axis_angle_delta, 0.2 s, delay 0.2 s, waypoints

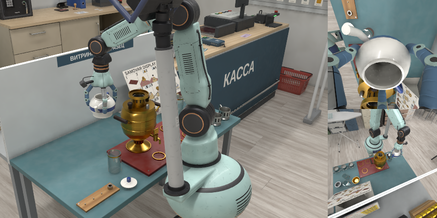R 351 127 277, 1 2 -100, 85 -53 0, 99, tips 0 -56 147, 51 29 147, -50 28 147. Base. Camera -621 934 879, 56 -70 -44, -77 -64 3

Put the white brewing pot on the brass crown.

position: -0.7 -7.0 7.0; rotation: -0.01 0.06 -1.00 11.3; gripper: 8.4; thumb: 0.0 2.2 -0.2; index: -3.0 -1.6 -0.4; middle: 2.7 -1.6 -0.4
base: -0.1 0.0 0.0
